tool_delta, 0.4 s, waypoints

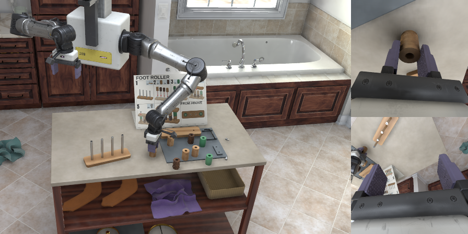R -407 812 1551, 0 100 0, -98 0 21, 94. L -9 1229 1604, 0 100 0, -29 0 -96, 34. Base. Camera 1281, 5 54 84, 100 -9 0

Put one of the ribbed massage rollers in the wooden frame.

R500500500 L487506423500500500490 B500500500
